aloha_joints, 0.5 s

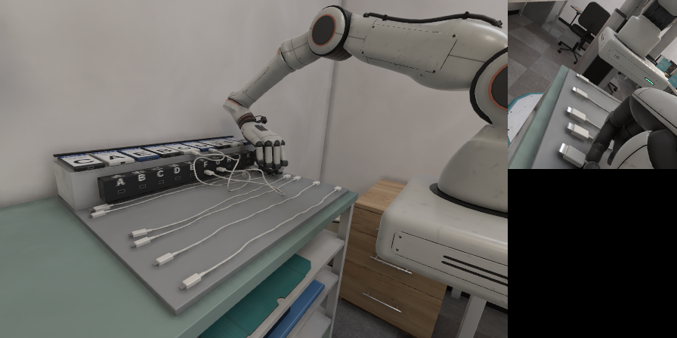R joints 9 64 56 -52 138 128, 579 -100 11, -20 4 -98, -97 17 20, 0, tips 24 56 154, 27 75 157, 9 62 101, -14 57 90, -30 56 81. Torso joints 507. Base. Camera 123 546 254, 62 -74 -27, -76 -65 5
[0.157, 1.121, 0.983, -0.901, 2.410, 2.235, 0.00, 0.024, 0.056, 0.154, 0.027, 0.075, 0.157, 0.009, 0.062, 0.101, -0.014, 0.057, 0.090, -0.030, 0.056, 0.081, 0.507, 0.000, 0.000, 0.000]

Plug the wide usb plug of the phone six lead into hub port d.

[0.159, 1.069, 1.011, -0.950, 2.477, 2.184, 0.00, 0.024, 0.059, 0.153, 0.027, 0.070, 0.154, 0.009, 0.062, 0.098, -0.014, 0.059, 0.086, -0.030, 0.057, 0.078, 0.507, 0.000, 0.000, 0.000]
